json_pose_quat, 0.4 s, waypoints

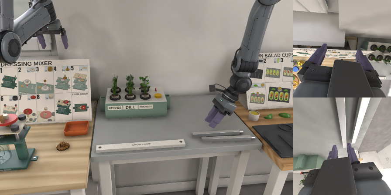R 118 -441 62, -8 49 -87, -98 -18 -1, 32. L 357 270 332, 34 0 -94, 0 -100 0, 94. Base. Camera -758 -154 617, 89 -1 -45, 0 -100 1
{"right": {"position": [0.118, -0.441, 0.062], "rotation": [0.167, -0.744, 0.618, 0.194], "gripper": 0.032}, "left": {"position": [0.357, 0.270, 0.332], "rotation": [0.000, 0.985, -0.002, 0.173], "gripper": 0.094}, "base": [0.000, 0.000, 0.000]}

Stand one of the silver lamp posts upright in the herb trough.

{"right": {"position": [0.110, -0.450, 0.059], "rotation": [0.169, -0.720, 0.644, 0.196]}, "left": {"position": [0.356, 0.270, 0.332]}}
